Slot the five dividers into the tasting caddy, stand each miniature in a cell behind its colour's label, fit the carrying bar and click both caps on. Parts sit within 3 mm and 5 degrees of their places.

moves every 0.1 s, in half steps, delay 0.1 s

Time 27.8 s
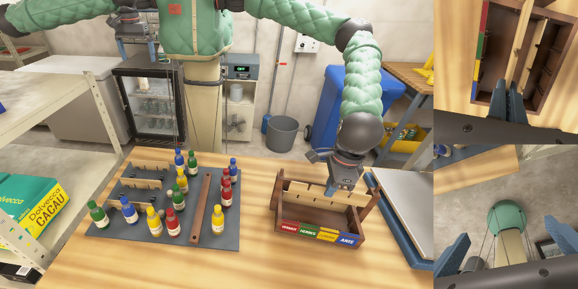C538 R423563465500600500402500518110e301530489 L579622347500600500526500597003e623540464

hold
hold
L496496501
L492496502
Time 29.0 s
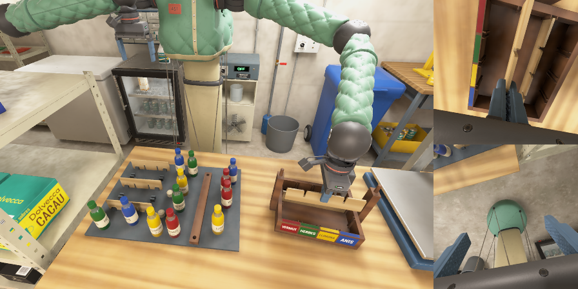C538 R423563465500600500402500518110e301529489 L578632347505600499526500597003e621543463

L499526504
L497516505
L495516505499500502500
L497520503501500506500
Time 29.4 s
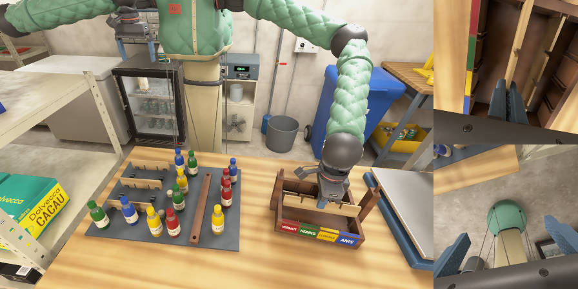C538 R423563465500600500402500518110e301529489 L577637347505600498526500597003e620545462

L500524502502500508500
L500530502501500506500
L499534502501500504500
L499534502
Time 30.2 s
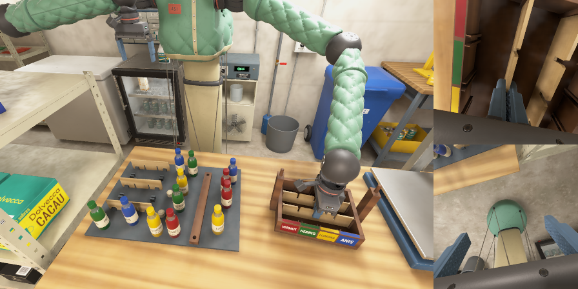C538 R423563465500600500402500518110e301529489 L578649347500600500526500597003e617551462

hold
L499496502500500500527
hold
hold
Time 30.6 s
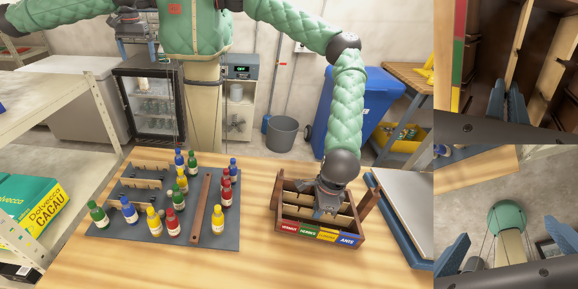C538 R423563465500600500402500518110e301529489 L578649347500600500526500597028e617551462

hold
L499492502
L499476502
L497454503e492488485
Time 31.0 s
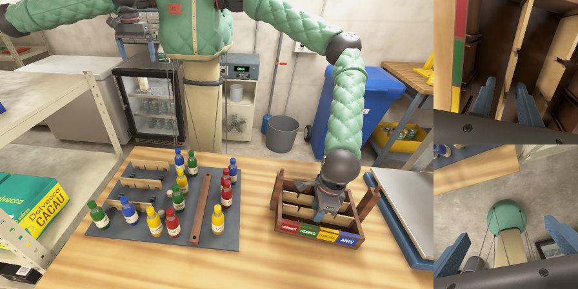C538 R423563465500600500402500518110e301529489 L578648347500600500526500597030e617551462

L492426502e499474488
L481406496
L452418487500498500500
L418442476
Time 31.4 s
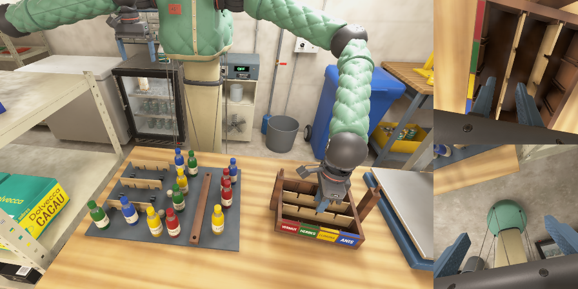C538 R423562465500600500402500518110e301530489 L573631346500600499525501597030e619544461

L399462473500498500500
L393472472e430508441
L392476477500498500500e426506440
L388478479500496500500
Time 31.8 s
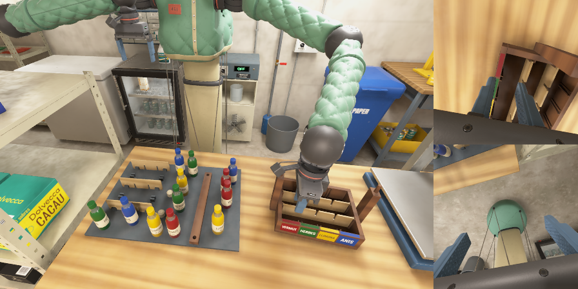C538 R422563465500600500402500518110e301530489 L550625339500600500524500597030e608544451

L390480485
L388482488500498500500
L387482492500496500500
L388484494e417508452
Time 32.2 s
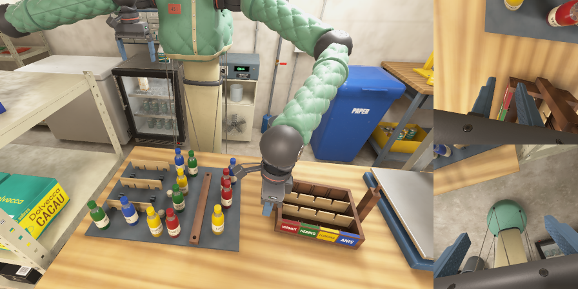C538 R423563465500600500402500518110e302529489 L527622336500600500521500598030e595546442

L385486499500498500500e415504453
L383486501500496500500
L384492507
L385496511498496500500
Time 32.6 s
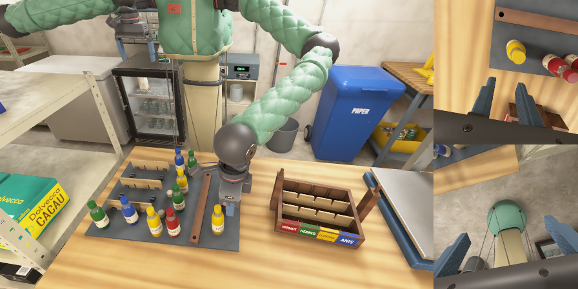C538 R423563465500600500402500518110e302529489 L502620335500600500519500598030e581547434

L387496517e414512467
L388496521500498500500e410510468
L390496522500498500500e409512470
L387496527500496500500e408514475
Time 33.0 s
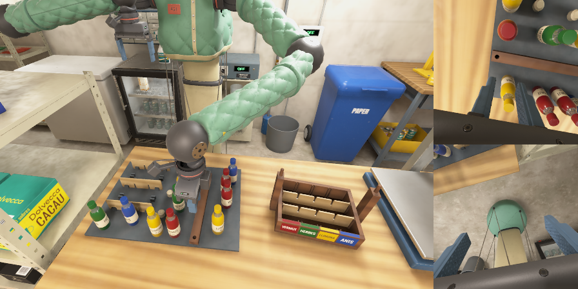C538 R422563465500600500402500518110e302529489 L478620339500600500517500599030e566549429

L390496530e410512478
L389496535500496500500e411512482
L392496538e412514484
L392496540500498500500e410512486
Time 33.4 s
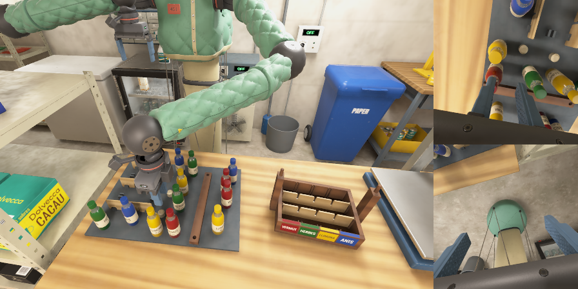C538 R422563465500600500402500518110e302529489 L454620345500600500514500599030e552550426

L397498543500498500500
L404500546500496500500
L408512547
L418524544499498502500
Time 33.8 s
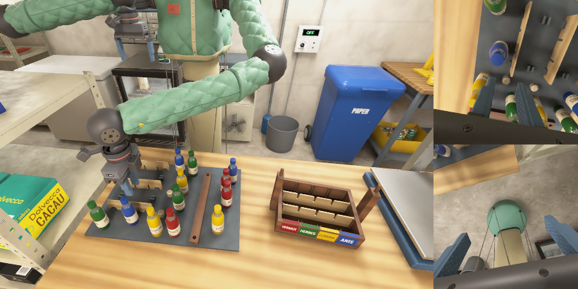C538 R422563465500600500402500518110e302529489 L434621353501600500512500599030e541552424

L450530531
L479524515e462514503
L497512505
hold
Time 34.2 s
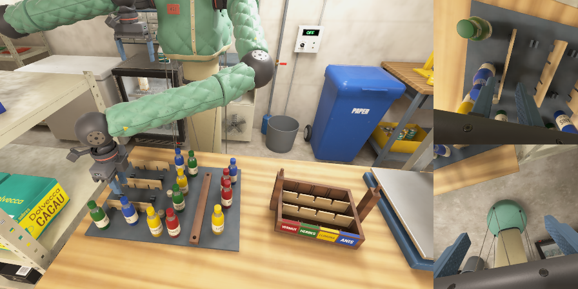C538 R422563465500600500402500518110e302529488 L424627358500600500511500599030e532556425

hold
hold
hold
hold
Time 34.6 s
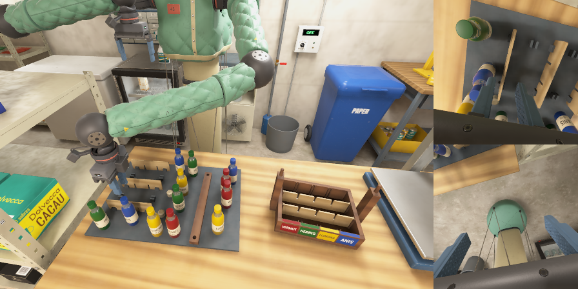C538 R422563465500600500402500518110e302529489 L424627358500600500512500599030e532556425

L505496503
hold
hold
hold
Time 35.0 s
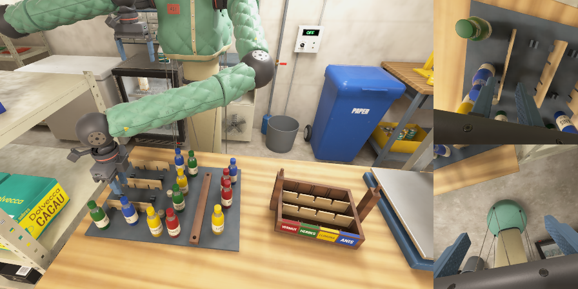C538 R422563465500600500402500518110e302529489 L424627358500600500512500599030e532556425

hold
hold
L500516502500500500490
L497540503
L497570505
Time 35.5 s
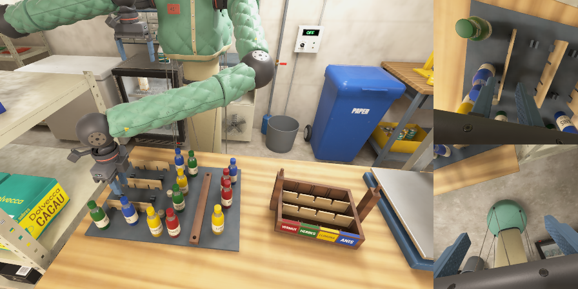C538 R422563465500600500402500518110e302529489 L424630358500600500511500599030e531558425

L499582502
L500570502
L503544503e466518506
L503518503
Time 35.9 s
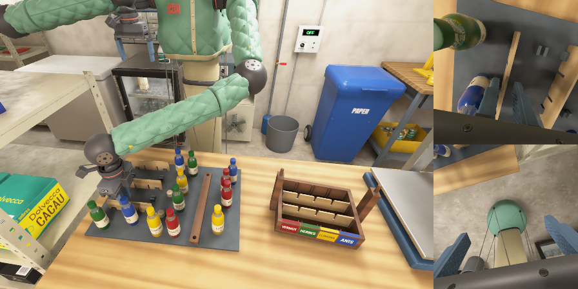C538 R422563465500600500402500518110e302529489 L423644358500600500512500599020e528564428

hold
hold
hold
L500496502500500500480
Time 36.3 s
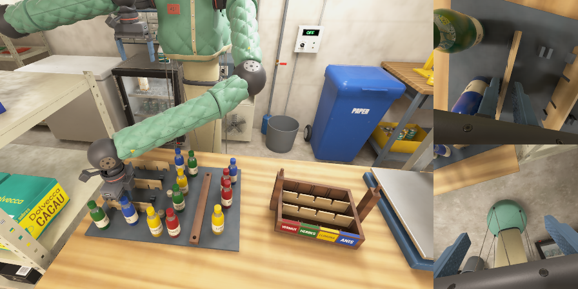C538 R422563465500600500402500518110e302529488 L423647359500600500512500599020e527565428

hold
hold
hold
L502494501
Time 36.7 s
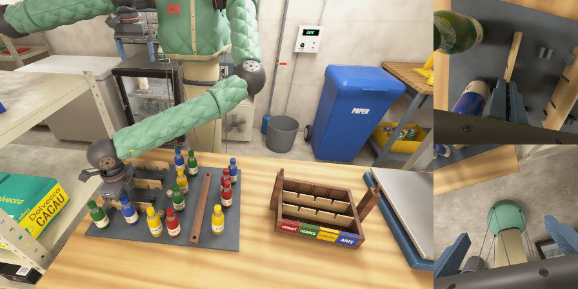C538 R422563465500600500402500518110e302529488 L423647359500600500512500599003e527565428

L502478501
L504456501
L509426502500498500500
L519404502500496500500
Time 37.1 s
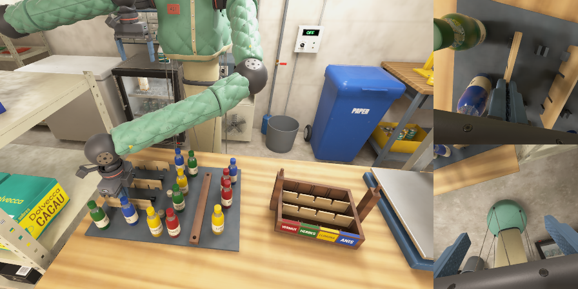C538 R422563465500600500402500518110e302529488 L423641358500600500511500599003e528563427

L541398500500490500500
L562406500502486500500e545462489
L578418498502482500500e554466493
L587424496500480500500e562472500
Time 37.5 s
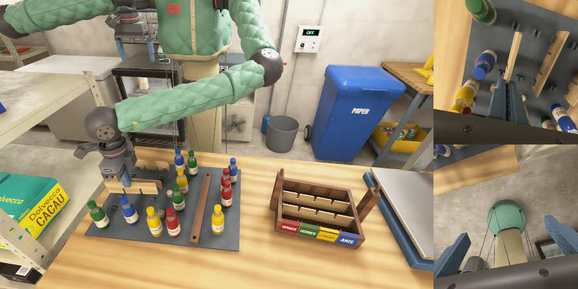C538 R422563465500600500402500518110e302529488 L433621358500600500503500600003e539555425

L598446495500476500500e565484507
L604464496502474500500e569490512
L612474496502474501500e572494516
L612478496500474500500e573494520
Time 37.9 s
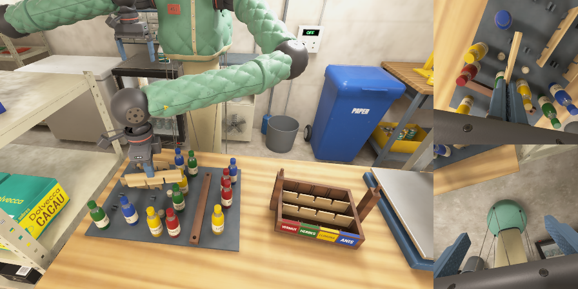C538 R422563465500600500402500518110e302530489 L454611357500600500485500599003e558550427

L612478496500474500500e569494523
L612478496500474500500e565494524
L614478493500474500500e566490525
L608480497500474500500
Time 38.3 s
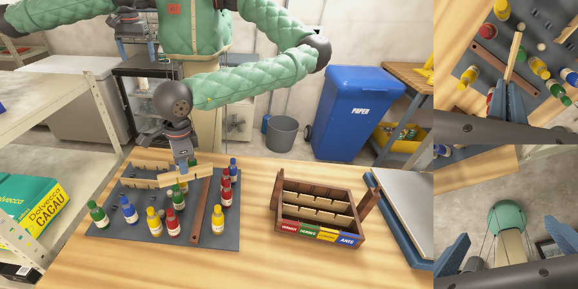C538 R422563465500600500402500518110e302529489 L481606355500600499464500593003e581546435

L606478497502474500500
L608478497502474500500
L608478495500474500500
L606478495500474500500e547484526
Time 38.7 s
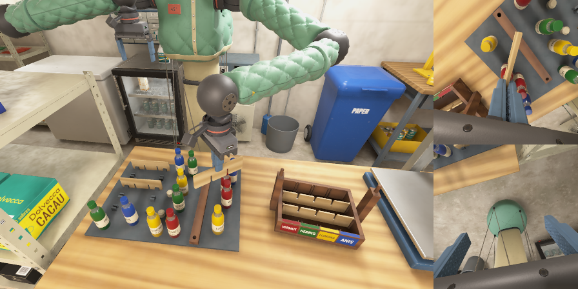C538 R423563465500600500402500518110e302529489 L502602354500600500448500585003e593545441

L608478497500474498500
L610476496500472498500
L606482497500474500500
L610486494500474500500
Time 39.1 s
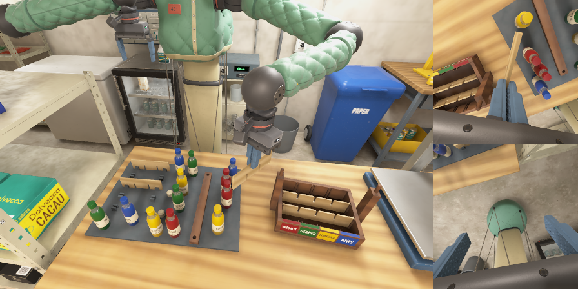C538 R423563465500600500402500518110e302529489 L526598353500600500432500573003e607541449

L606498495500474500500
L604510496500474500500e529496526
L604528496500474498500e524500523
L596540498500476498500e517508521
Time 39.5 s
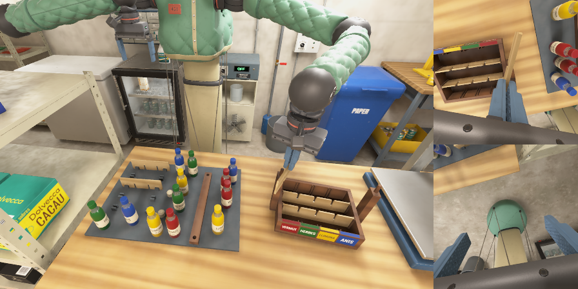C538 R423563465500600500402500518110e302530489 L552601351500600500417500556003e620539460

L596552498500476500500
L596552498500476500500
L592552497500478498500
L594552496498478499500
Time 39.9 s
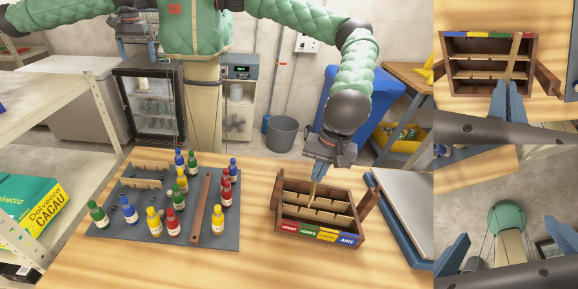C538 R423563465500600500402500518110e301530489 L574613350500600501409500541003e625541466

L586546498498478500500
L580544499500480500500e496512501
L560530500500486498500
L533516500500492498500
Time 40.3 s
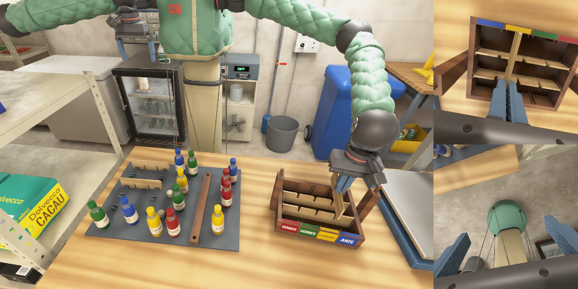C538 R423563465500600500402500518110e301530489 L591623349500600500404500528003e627542469

L515506501
L502498501500498500500
hold
hold
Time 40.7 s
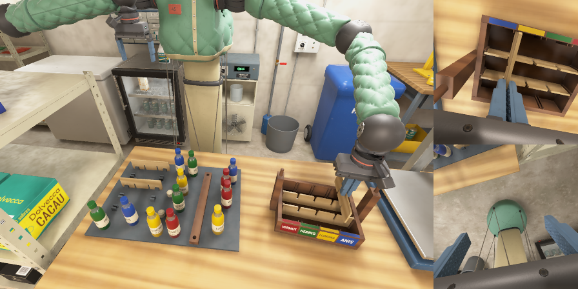C538 R423563465500600500402500518110e301530489 L593624349500600500403500526003e627543469

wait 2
L497496503
L495496503
hold
L497494503
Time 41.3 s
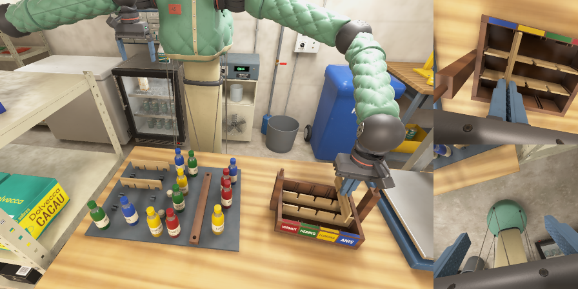C538 R423563465500600500402500518110e301530489 L593624349500600500403500526003e627543469

hold
hold
L497516503506500499500
L494536501512500497500
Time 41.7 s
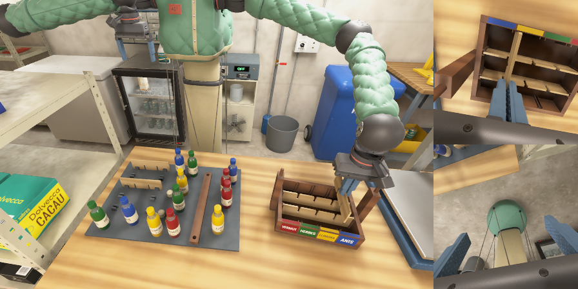C538 R423563465500600500402500518110e301530489 L592624349500600501403500526003e627543469

L494536501
L498526500
L500518500
L498514500498500500500
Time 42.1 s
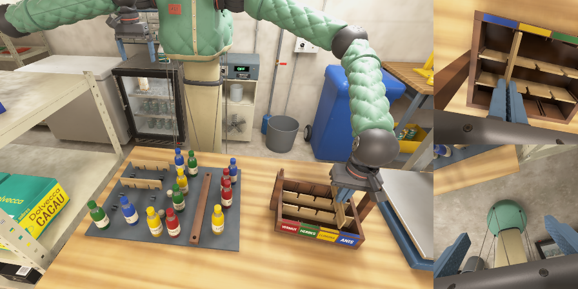C538 R423563465500600500402500518110e301530489 L592633349501600506403500526003e623546466

L497516505492500502500
L498522509488500503500
L499530506492500502500
L499534502496500501500
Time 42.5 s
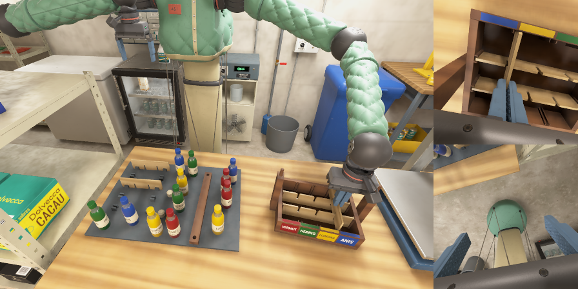C538 R423562465500600500402500518110e301530489 L592639349500600500403500526003e624549468

L499536502
L499528502
L499512502
hold
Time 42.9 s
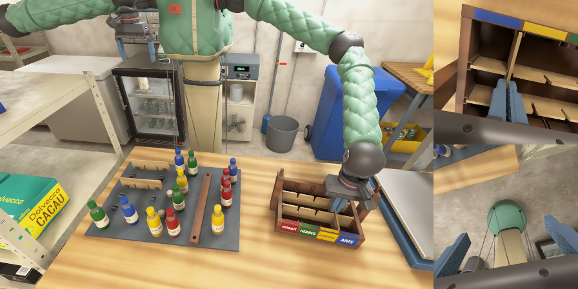C538 R423563465500600500402500518110e301530489 L592645349500600500403500526003e622552468

L499496504
hold
L499496502500500500527
hold
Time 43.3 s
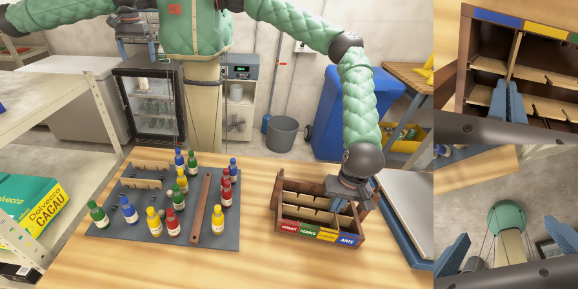C538 R423562465500600500402500518110e301530489 L592645349500600500403500526003e622552468

hold
hold
L499492502
L497476505e491492488
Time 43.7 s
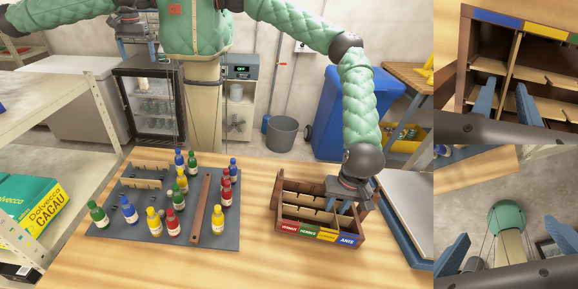C538 R423563465500600500402500518110e301530489 L592645349500600500403500526030e622552468

L493456506
L474436519500506498500
L451426534500514500500
L433428545500518500500
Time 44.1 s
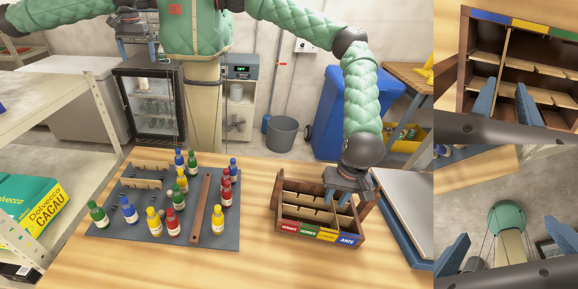C538 R423563465500600500402500518110e301530489 L587634353500600499405500530030e627546470

L419438550500522500500
L414444551500522500500
L411444550500522500500e496490491
L411448550502524500500e493488487
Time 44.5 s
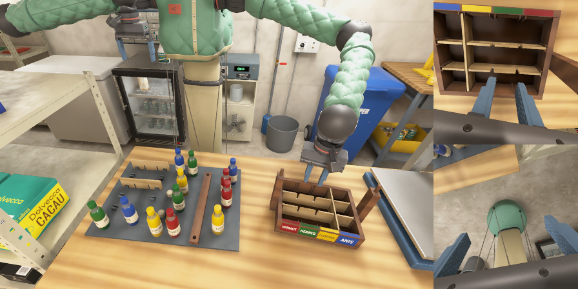C538 R423563465500600500402500518110e301530489 L569622363500600499411501545030e630542473

L409454548502524501500
L404470546500524502500
L398484545500526500500
L397496543502528500500
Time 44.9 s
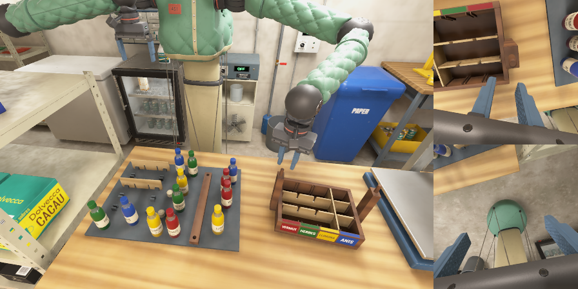C538 R423563465500600500402500518110e301530489 L551615371500600499419501559030e629541472

L391502542502528500500
L394506538500526500500e455522457
L391508536500526502500e450520452
L394508531500526500500
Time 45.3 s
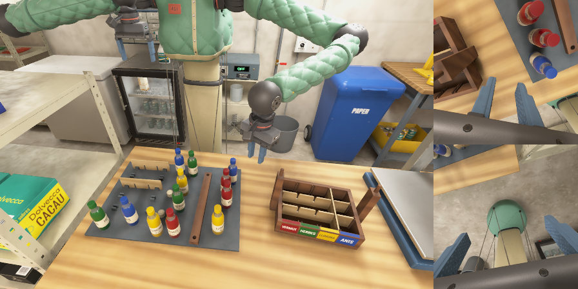C538 R423563465500600500402500518110e302530489 L525617380500600500435500576030e621546463

L390508528500528500500
L393508524500528500500
L390510522500526500500
L387508519500526500500e421524445
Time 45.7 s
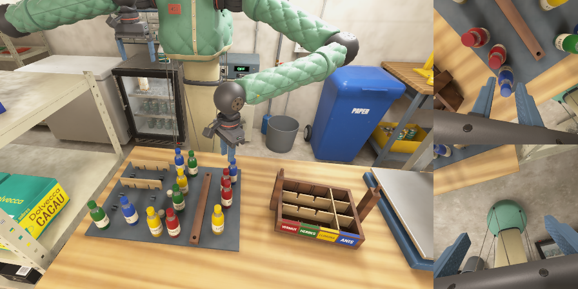C538 R423563465500600500402500518110e302530489 L502620385500600500452500588030e608552454

L389508516500526500500
L390508512500528500500
L389510510500528500500
L390508506500526500500
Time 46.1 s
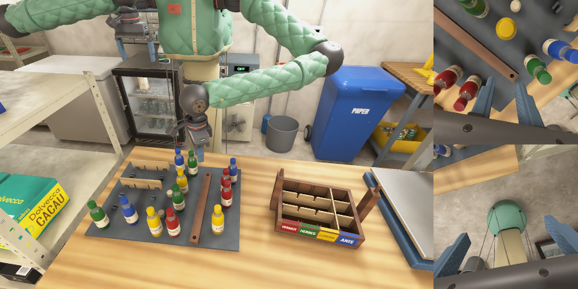C538 R423563465500600500402500518110e302530489 L477622387500600500471500596030e591556443

L392510503500524500500e401516454
L389514500498526500500
L392520497498526500500
L392528495500526502500
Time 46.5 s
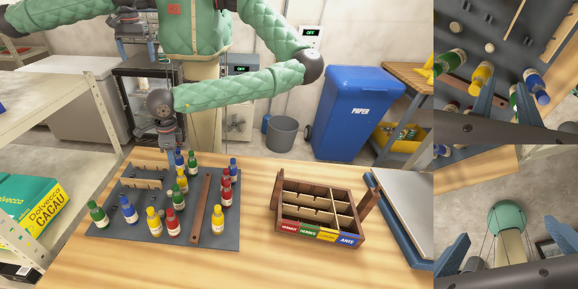C538 R422563465500600500402500518110e302529489 L453626387500600500490500600030e570560434

L399528491500524502500
L403528490498522500500e392514477
L413524490498520500500e401510480
L437516493498514500500e423508488
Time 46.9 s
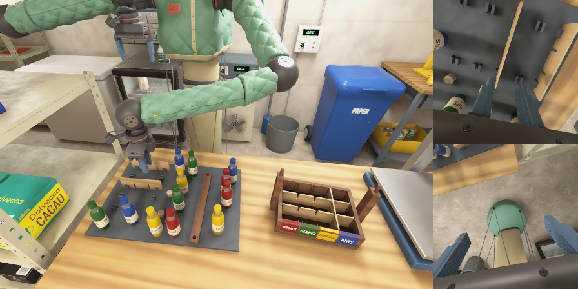C538 R422563465500600500402500518110e302529489 L434632384500600500506500600030e554562430

L464508496500508500500
L487500497
L498498500499502502500
hold
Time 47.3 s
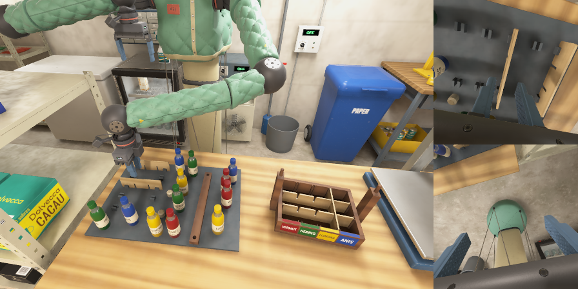C538 R422563465500600500402500518110e302529488 L427635383501600500511500599030e544563429

hold
L502498501
hold
L502498501
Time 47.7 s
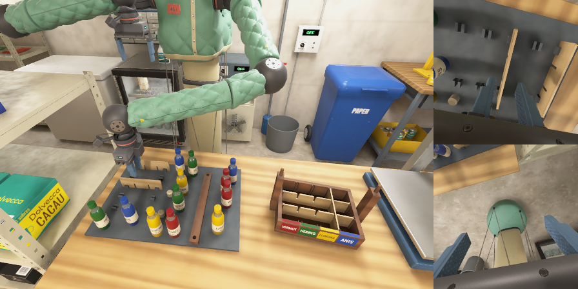C538 R422563465500600500402500518110e302529489 L427635383500600500512500599030e545563429

L506498501
hold
L504498501
hold
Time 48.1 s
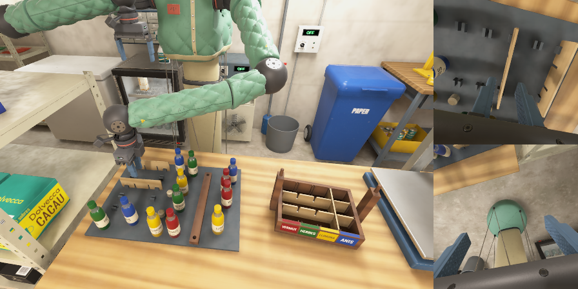C538 R422563465500600500402500518110e302529489 L427635383500600500512500599030e545563429

hold
L503512503
L503532503500498500500
L503554503
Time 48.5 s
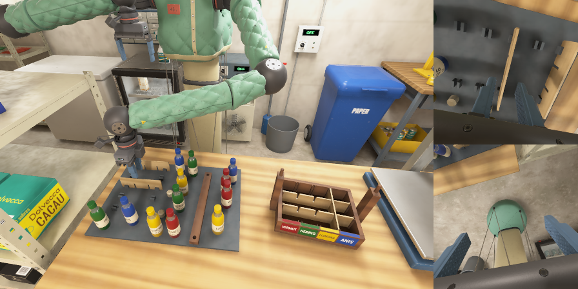C538 R422563465500600500402500518110e302530489 L427638383500600500511500599030e545565430

L503566503
L502554501
L502532501
L503514503
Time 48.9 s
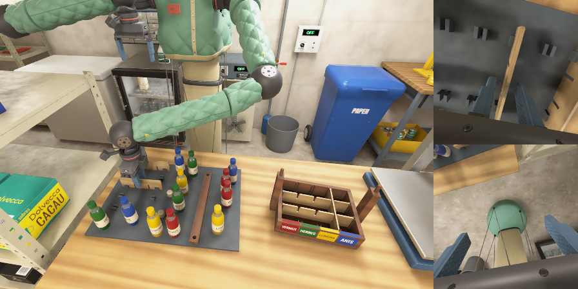C538 R422563465500600500402500518110e302530489 L427649383500600500511500599030e543570431

L503502503
hold
hold
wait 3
L500494502
